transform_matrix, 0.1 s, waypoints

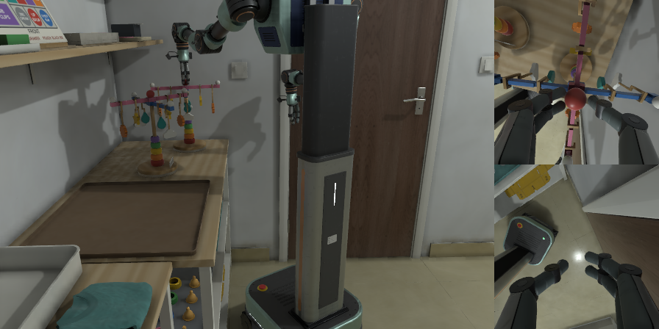R 467 -293 936, -9 -7 -99, 58 -81 0, 24, tips 0 -21 145, 12 20 146, -12 20 146. L 684 217 1168, 0 -1 -100, 95 -30 0, 32, tips 0 25 145, 12 -24 147, -12 -24 147. Base. Camera -1132 931 1390, 82 -48 -33, -51 -86 -2
right matrix: 0.810 0.580 -0.089 0.467 0.576 -0.815 -0.067 -0.293 -0.112 0.003 -0.994 0.936; gripper: 0.024; thumb: 0.000 -0.021 0.145; index: 0.012 0.020 0.146; middle: -0.012 0.020 0.146
left matrix: 0.304 0.953 0.002 0.684 0.953 -0.304 -0.005 0.217 -0.005 0.004 -1.000 1.168; gripper: 0.032; thumb: 0.000 0.025 0.145; index: 0.012 -0.024 0.147; middle: -0.012 -0.024 0.147
base: 0.000 0.000 0.000

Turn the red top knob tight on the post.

right matrix: 0.810 0.580 -0.087 0.467 0.575 -0.815 -0.070 -0.292 -0.111 0.007 -0.994 0.936; gripper: 0.023; thumb: 0.000 -0.020 0.146; index: 0.012 0.020 0.147
left matrix: 0.307 0.952 0.002 0.684 0.952 -0.307 -0.005 0.217 -0.004 0.003 -1.000 1.168; gripper: 0.033; middle: -0.012 -0.024 0.146
base: -0.001 0.000 0.000
